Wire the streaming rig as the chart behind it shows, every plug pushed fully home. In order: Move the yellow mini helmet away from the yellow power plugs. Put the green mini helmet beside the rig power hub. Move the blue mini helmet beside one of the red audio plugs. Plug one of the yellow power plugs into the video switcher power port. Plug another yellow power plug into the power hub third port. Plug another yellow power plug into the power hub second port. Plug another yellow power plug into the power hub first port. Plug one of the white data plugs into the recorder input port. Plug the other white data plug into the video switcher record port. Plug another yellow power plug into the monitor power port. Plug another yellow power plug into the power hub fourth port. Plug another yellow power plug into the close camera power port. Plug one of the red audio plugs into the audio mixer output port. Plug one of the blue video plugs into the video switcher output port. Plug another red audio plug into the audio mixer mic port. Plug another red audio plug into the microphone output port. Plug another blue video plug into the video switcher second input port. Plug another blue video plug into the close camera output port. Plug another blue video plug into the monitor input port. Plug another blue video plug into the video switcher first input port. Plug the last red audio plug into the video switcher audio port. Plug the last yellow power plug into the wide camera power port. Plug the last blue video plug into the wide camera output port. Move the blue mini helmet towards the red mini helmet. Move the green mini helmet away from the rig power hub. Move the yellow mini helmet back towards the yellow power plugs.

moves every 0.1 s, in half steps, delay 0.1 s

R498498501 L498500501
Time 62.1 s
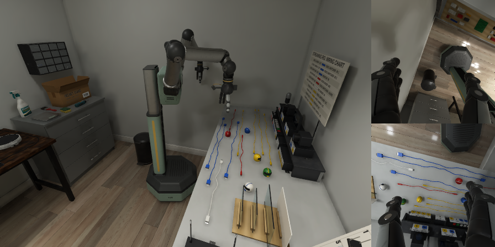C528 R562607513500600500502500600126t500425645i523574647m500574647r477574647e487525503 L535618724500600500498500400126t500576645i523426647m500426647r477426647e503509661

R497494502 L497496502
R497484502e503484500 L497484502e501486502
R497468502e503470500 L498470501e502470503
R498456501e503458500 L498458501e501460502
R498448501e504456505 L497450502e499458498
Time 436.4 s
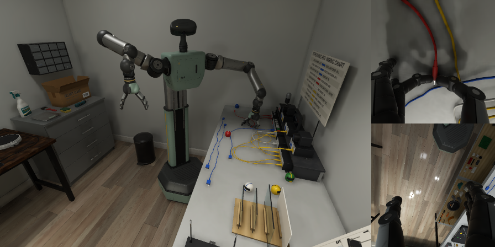C528 R421600499500600500600500509126t500425645i523574647m500574647r477574647e376509555 L639690589496600505569506428004t500514628i523421644m500492631r477420643e633573644

Lt500502500i500501500m500498500r500501500
Lt500506500i500498498m500493500r500497498
Lt500509500i500489493m500489499r500494497
Lt500508501i500486492r500486492
Lt500505501i500485490r500485490
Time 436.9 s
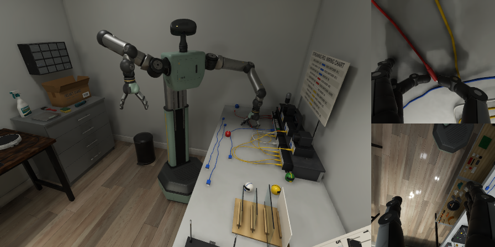C528 R421600499500600500600500509126t500425645i523574647m500574647r477574647e376509555 L639690589496600505570506428015t500519628i523417642m500486631r477415641e633573644

Lt500501501i500486489r500484488
Lt500499500i500491493
Li500496497r500495496
Lt500499500i500499499
L498498501i500499500r500501501
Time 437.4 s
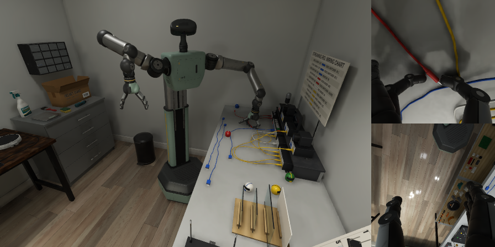C528 R421600499500600500600500509126t500425645i523574647m500574647r477574647e376509556 L639691589497600504570505429024t500522628i523399630m500480630r477397628e633573645

L498496501
L498488501
L498478501
L498468501
L498460501
L498470501
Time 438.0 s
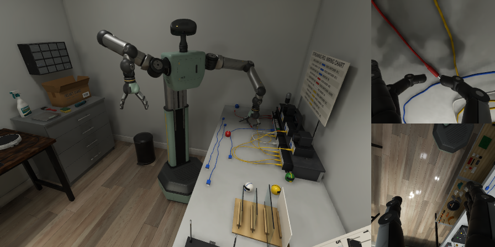C528 R421600499500600500600500509126t500425645i523574647m500574647r477574647e376509555 L638685589498600504570504428024t500522628i523397629m500480630r477397629e633571647

hold
L498498501
hold
L498498501500498500500
L501498504500482500500
L502500506500462500500
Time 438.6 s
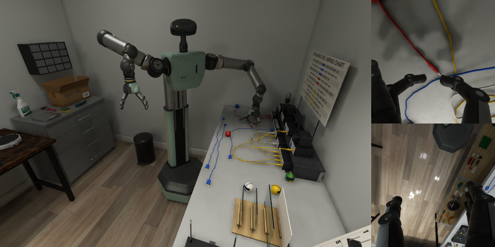C528 R421600499500600500600500509126t500425645i523574647m500574647r477574647e376509555 L638682589497600504571505430024t500522628i523397629m500480630r477397629e633570648

L502502506499448498500
L501500504499444498500
L501498504499444498500
L501498502499442498500
L501500504499446498500
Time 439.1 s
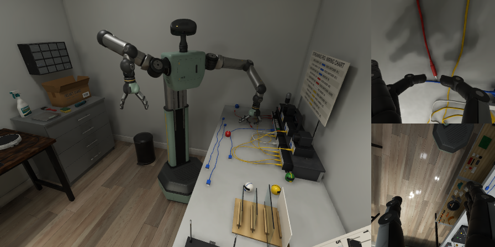C528 R421600499500600500600500509126t500425645i523574647m500574647r477574647e376509555 L639683590496600502596504473024t500522628i523397629m500480630r477397629e632570651

L503502508500452500500
L502500506498468501500
hold
hold
L499518498500500500500e504502485
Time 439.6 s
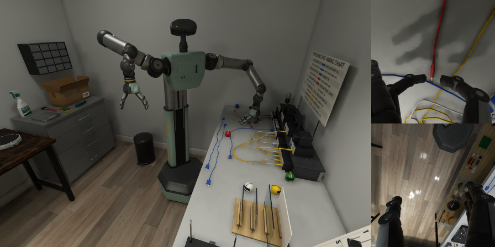C528 R421600499500600500600500509126t500425645i523574647m500574647r477574647e376509555 L640683591495600500600505503024t500522628i523397629m500480630r477397629e632570653

L499538498502498499500
L500538497
L500532500
L500518503
Lt500500501
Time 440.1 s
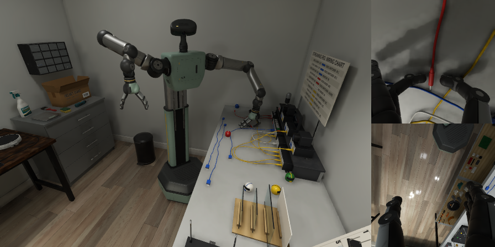C528 R421600499500600500600500509126t500425645i523574647m500574647r477574647e376509556 L640691590496600500600504504023t500521627i523397629m500480630r477397629e632573648

hold
hold
L491500509t500501503m500500501
L486498515
L489502513
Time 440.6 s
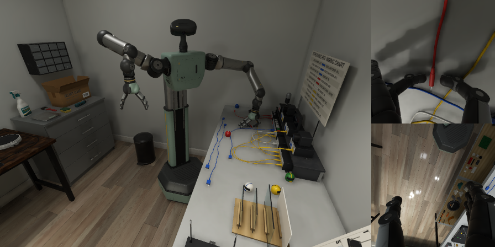C528 R421600499500600500600500509126t500425645i523574647m500574647r477574647e376509555 L639691591496600500600504504024t500522628i523397629m500480631r477397629e632573649

L496506508
hold
hold
hold
Lt500497501m500504500
Lt500496501m500505500
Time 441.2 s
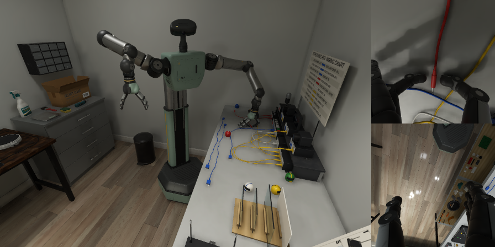C528 R421600499500600500600500509126t500425645i523574647m500574647r477574647e376509555 L639691591496600500600504504023t500521629i523397629m500480631r477397629e632572650

Lm500505500
Lt500497501m500505500
Lt500497501m500505500
Lm500505500
Lt500497501m500505500
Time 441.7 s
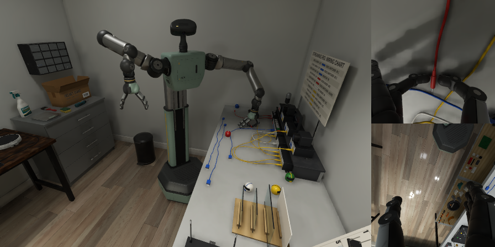C528 R421600499500600500600500509126t500425645i523574647m500574647r477574647e376509555 L639691591496600500600504504012t500517628i523397629m500488631r477397629e632572650

Lt500497501m500505500
Lt500497501m500505500
Lt500501500m500501499
Lt500493496i500503502m500513491r500502502
Lt500485490i500506505m500524480r500505504
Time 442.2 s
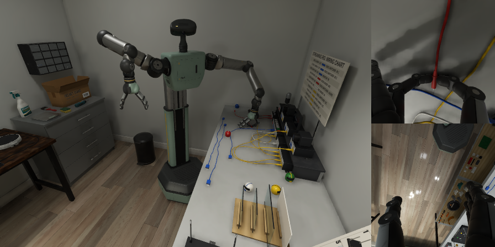C528 R421600499500600500600500509126t500425645i523574647m500574647r477574647e376509555 L638691591496600500600504504006t500515628i523397629m500492630r477397629e632572650

Lt500479485i500506505m500530472r500508506
Li500506505m500530473r500507506
L498498504t500480487i500506505
L498490504t500480487i500506505r500506505
L500480503t500479486i500507505m500531472r500507505
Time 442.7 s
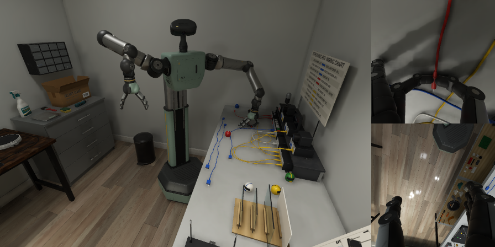C528 R421600499500600500600500509126t500425645i523574647m500574647r477574647e376509556 L638691592495600500600505504001t500513627i523405635m500494629r477402634e632572650

L500472500i500506504r500507505
L498466501m500532471r500506504
L498460501i500504502r500507504
L498468501i500504502
L498484501i500504502r500504502
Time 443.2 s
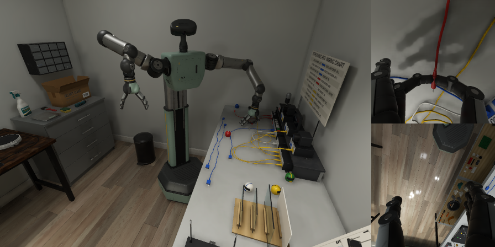C528 R421600499500600500600500509126t500425645i523574647m500574647r477574647e376509556 L638683592496600500600504504001t500512628i523413641m500493630r477413641e632569653

Li500505502r500505502
hold
Li500505502r500505502
L502484503i500504502r500504502
L505460506498498501500
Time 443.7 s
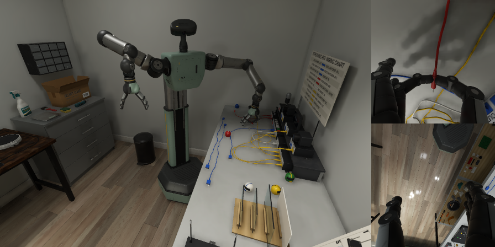C528 R421600499500600500600500509126t500425645i523574647m500574647r477574647e376509556 L638682592496600500600504504001t500512628i523420644m500494630r477420644e632569653

L509438509498488501500
L510424510498476501500
L513420511494468502500
L514420512486464505500
L512420513482464506500
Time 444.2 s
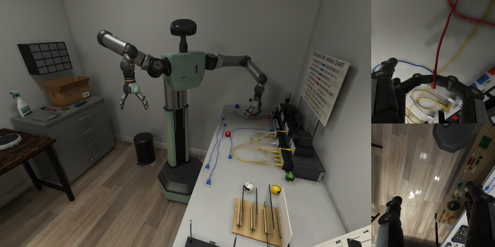C528 R421600499500600500600500509126t500425645i523574647m500574647r477574647e376509556 L642663594495600495597506523001t500512628i523422645m500494630r477422645e629563662

L512422513479464505500
L513424515476464505500
L517428517474466504500e454480570
L524432522474466504500e450486571
L531440532477466502500
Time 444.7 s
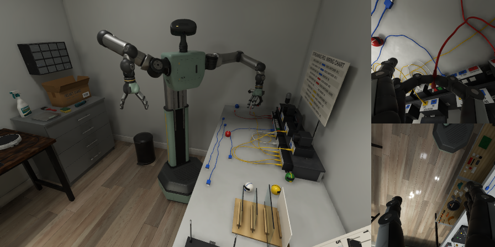C528 R421600499500600500600500509126t500425645i523574647m500574647r477574647e376509555 L647642598496596472584519551001t500512628i523422645m500494630r477422645e619555681

L542452541482464498500
L552466549487462499500
L560484556494462502500
L564500558501462504500
L566514558504466505500e501506502
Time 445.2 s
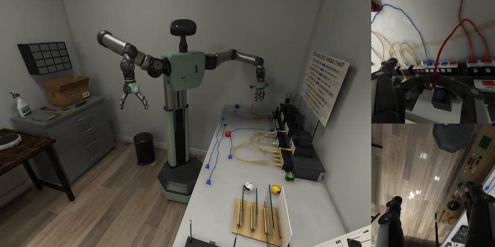C528 R421600499500600500600500509126t500425645i523574647m500574647r477574647e376509555 L661633610507592461561527574001t500512628i523422645m500494630r477422645e608552694

L566528558505470504500
L567538555508474504500
L565548552512480506500
L563552546517486510500
L561552540524492517500
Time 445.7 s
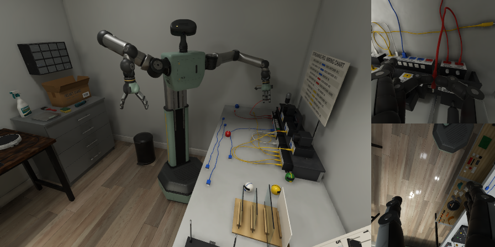C528 R421600499500600500600500509126t500425645i523574647m500574647r477574647e376509555 L680643625509595470539524589001t500512628i523422645m500494630r477422645e612553689

L555552532524496520500
L554554523519496516500
L549554517513496511500
L542550504
L535544497
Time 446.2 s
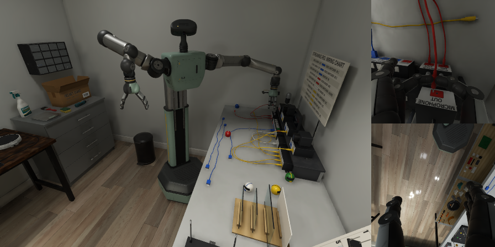C528 R421600499500600500600500509126t500425645i523574647m500574647r477574647e376509555 L695660632496599486532515593001t500512628i523422645m500494630r477422645e629562663

L525532494
L515520494
L508508497502500499500
hold
hold
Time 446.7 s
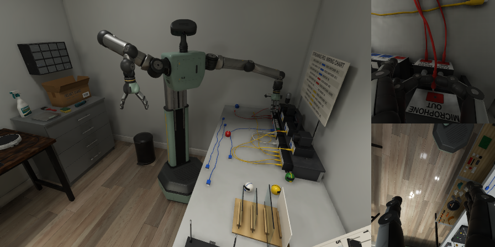C528 R421600499500600500600500509126t500425645i523574647m500574647r477574647e376509556 L701667631496599487533514593001t500512628i523422645m500494630r477422645e633570646

hold
hold
hold
R497504500 L497496500
R498510501e500508497 Le500496510
R497518502e500518500 Le499502513
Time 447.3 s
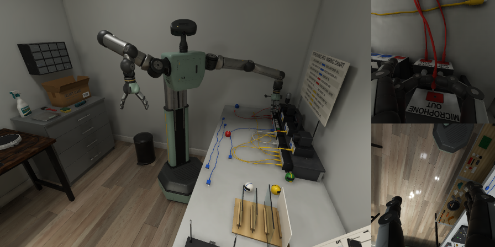C528 R421600499500600500600500509126t500425645i523574647m500574647r477574647e376509555 L701667631496599487533514593001t500512628i523422645m500494630r477422645e633570646

R497524502e500526500 Le499512513
R496528501e500530500 Le500516510
R496532501e502534499 Le500520510
R497536500e500538497 L496498501e500522510
R498538501e500538497 Le499524508
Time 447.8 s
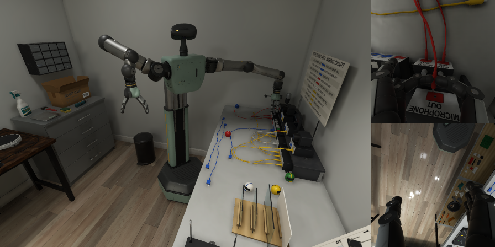C528 R421607499500600500600500509126t500425645i523574647m500574647r477574647e376517556 L701666631497599487533514593001t500512628i523422645m500494630r477422645e633573650

R497538502e500538500 L496498501e499524506
R497534502e500536500 L496498501e500524503
R497530500e502530499 L496500501e500520500
R497526500e500524497 Le502516499
R498518501e500518500 Le499512498
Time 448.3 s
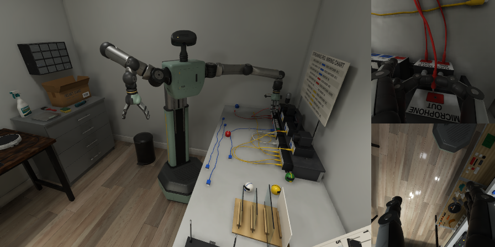C528 R421617499500600500600500509126t500425645i523574647m500574647r477574647e376526555 L701666631497599487533513594001t500512628i523422645m500494630r477422645e633579653

R497510502e500512500
hold
hold
hold
hold
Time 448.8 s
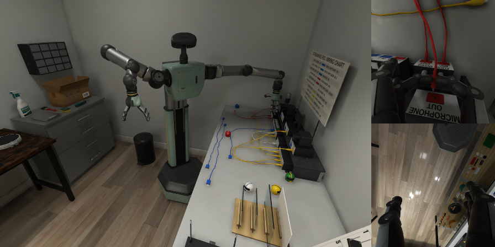C528 R421620499500600500600500509126t500425645i523574647m500574647r477574647e376529556 L701666631497599487533513594001t500512628i523422645m500494630r477422645e632581653

L500514503500500507500
L512506506
L519488499499502498500
hold
hold
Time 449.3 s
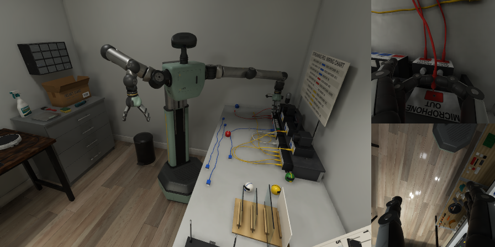C528 R421620498500600500600500509126t500425645i523574647m500574647r477574647e376529556 L703667631494599487533514593001t500512628i523422645m500494630r477422645e635583637

hold
hold
hold
hold
L496498498
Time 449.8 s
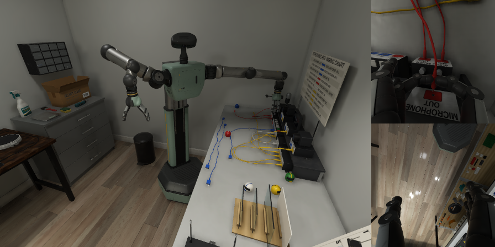C528 R421620499500600500600500509126t500425645i523574647m500574647r477574647e376529556 L703667632494599487533514593001t500512628i523422645m500494630r477422645e635583637

L497498500
hold
hold
hold
hold
L495498496 B499501500
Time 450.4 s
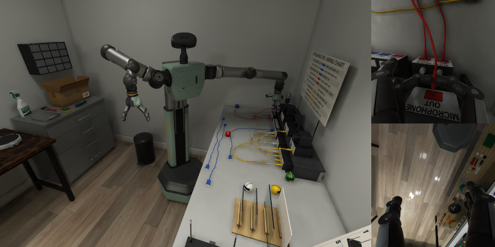C528 R421620499500600500600500509126t500425645i523574647m500574647r477574647e376529556 L703667631494599487533514593001t500512628i523422645m500494630r477422645e635583637

L493498493 B497503500
L493498493e499498513 B496504500
L493498490e500496524 B495505500
L491498484500500500500e500496527 B494507500
L490498480e499496523 B493509500
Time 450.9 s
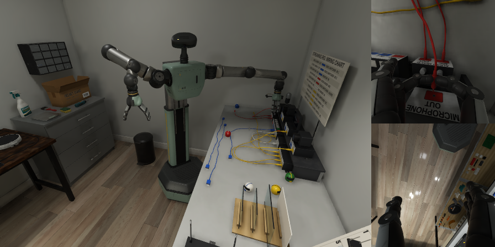C528 R422620502500600500600500509126t500425645i523574647m500574647r477574647e376529558 L703667631494599487533514593001t500512628i523422645m500494630r477422645e635583642

L492498479e497496517 B492509500
L492498476e498496514 B491510500
L489498474 B491510500
L487498472 B490511500
L487498472 B489511500
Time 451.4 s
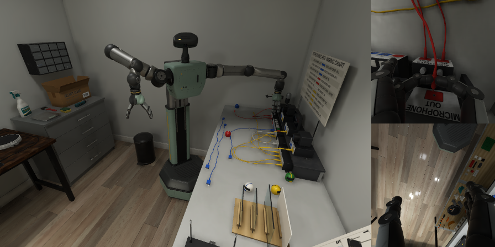C528 R424620508500600500600500509126t500425645i523574647m500574647r477574647e378529564 L703667631494599487533514593001t500512628i523422645m500494630r477422645e637581654

L487498472 B489512500
L489498471 B490512500
L489498471 B490512500
L489498471 B490511500
L490496473 B490511500
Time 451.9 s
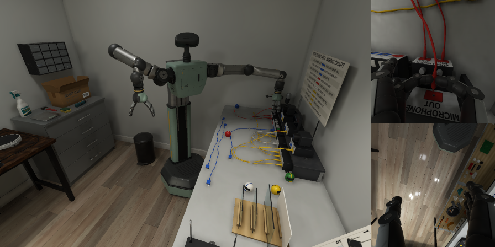C528 R427620517500600500600500509126t500425645i523574647m500574647r477574647e381529573 L703667631494599487533514593001t500512628i523422645m500494630r477422645e639581664

L490496475 B491510500
L489498478 B492509500
L492498481 B493507500
L493498483 B494506500
R497500500 L493496487 B496505500
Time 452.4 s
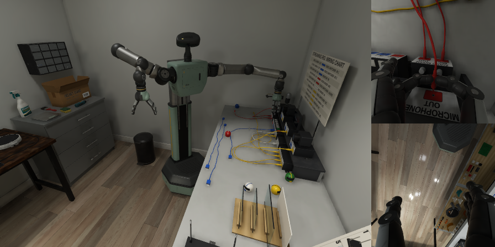C528 R429620523500600500600500509126t500425645i523574647m500574647r477574647e383529579 L703667631494599487533515593001t500512628i523422645m500494630r477422645e642582670

L494496492 B497504500
L496498495 B498503500
hold
hold
L497496500
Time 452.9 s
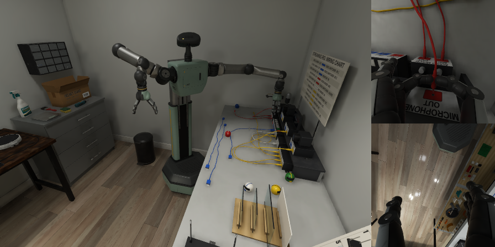C528 R430620525500600500600500509126t500425645i523574647m500574647r477574647e384529581 L704667631494599487533515593001t500512628i523422645m500494630r477422645e643582672

hold
hold
hold
L500496503
L502496503
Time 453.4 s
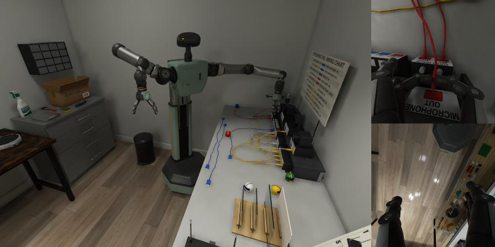C528 R430620525500600500600500509126t500425645i523574647m500574647r477574647e384529582 L704667631494599487533515593001t500512628i523422645m500494630r477422645e643582672

L501496502
hold
L498496501502500499500
hold
hold
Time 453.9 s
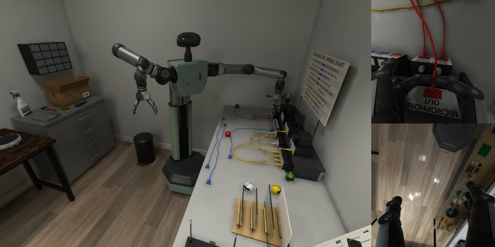C528 R430620525500600500600500509126t500425645i523574647m500574647r477574647e384529581 L704666631495599487533514593001t500512628i523422645m500494630r477422645e643581671

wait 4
L497496502
hold
hold
hold
L500500500
L503500498499498498500
L505500496e500496493
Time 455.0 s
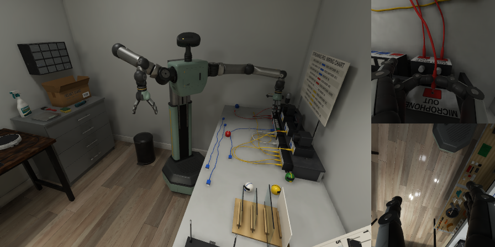C528 R430620525500600500600500509126t500425645i523574647m500574647r477574647e384529582 L704666632495599487533514593001t500512628i523422645m500494630r477422645e643581671

L505498496e501490487
L508498497
L509498496
L512498496
L515498494
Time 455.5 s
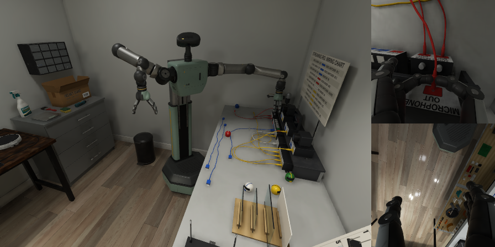C528 R429620525500600500600500509126t500425645i523574647m500574647r477574647e384529581 L706667631495599487532514594001t500512628i523422645m500494630r477422645e643580667

L515498494e502494464
L517498493
L519498492
L514498492
L514498492
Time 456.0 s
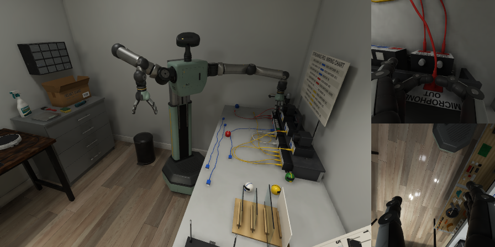C528 R429620525500600500600500509126t500425645i523574647m500574647r477574647e384529581 L709667630495599487532514594001t500512628i523422645m500494631r477422645e644580659

hold
L509500496
L503500498
hold
hold
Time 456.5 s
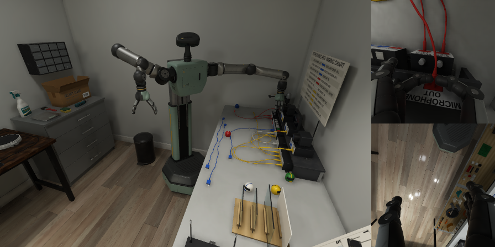C528 R429620525500600500600500509126t500425645i523574647m500574647r477574647e384529581 L709666630496599487532513594001t500512628i523422645m500494631r477422645e644580660

hold
L502498499t500484488m500526478e502492503
L500498500t500494497m500511494e499488508
Lt500501500m500501500e502494499
L500498500m500499500
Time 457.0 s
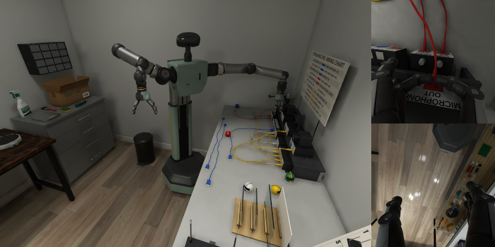C528 R429620525500600500600500509126t500425645i523574647m500574647r477574647e384529581 L709666630496599487532514594002t500513628i523422645m500494631r477422645e644579662

hold
L497496502t500501499m500500499
L494484505t500503499m500498499
L489470505t500507500i500492496m500492499r500492496
L479462508t500509501i500485491m500488500r500484491
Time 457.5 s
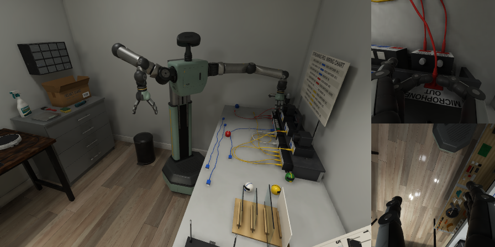C528 R430620525500600500600500509126t500425645i523574647m500574647r477574647e384529581 L709665630496599487533514594005t500515628i523422645m500492631r477422645e644578664

Re502500499 L470464509t500511502i500484490m500487500r500483490e492478547
L462470512501500502500i500484490m500490500r500485490
L461478511t500505501i500488492r500489492
L476488508t500501500r500493494
Li500496497r500496496
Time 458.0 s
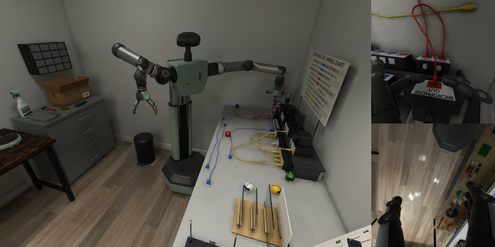C528 R429620525500600500600500509126t500425645i523574647m500574647r477574647e384529581 L701656633496599488532513594031t500526629i523401633m500477631r477402633e641574677

hold
Lr500496496
Lr500496496
R497490502e500492500 L497488502e500490500
R497472502e500476500 L497470502e500474500
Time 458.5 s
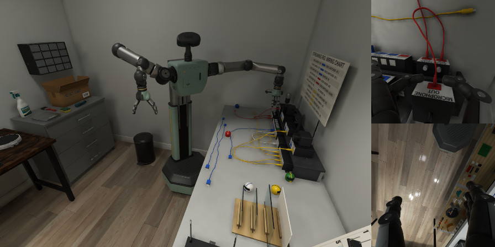C528 R430620525500600500600500509126t500425645i523574647m500574647r477574647e384529581 L701656633495599488532513594032t500526629i523398629m500476631r477401633e641574678

R498458501e502462499 L497456500e500460500
R498452501e502458499 L497450500e500458500
R497452500e502458499 L497450500r500496496e500458497
R496458501e502458499 L497456502e500460497
R497470502e498462494 L498466501e502462499
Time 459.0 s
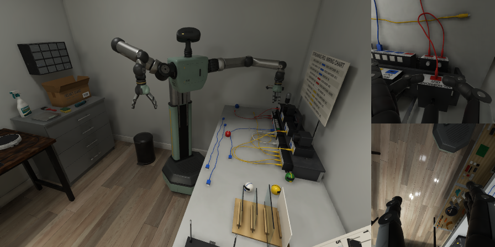C528 R430609525500600500600500509126t500425645i523574647m500574647r477574647e384519582 L700645633495599488532513594032t500526629i523398629m500476631r477402633e641564678

R498486501e497478492 Le502476499
L498496501r500496496
hold
hold
hold
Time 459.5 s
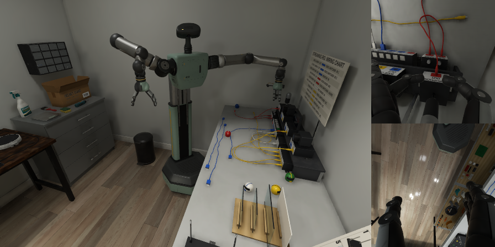C528 R430605525500600500600500509126t500425645i523574647m500574647r477574647e384514581 L700641633495599488532513594032t500526629i523398629m500476631r477402633e641559678

R497498502 L474500494r500496496
L451504486499500498500
L437512484494498495500
L428522483491496494500
L422532480492494496500
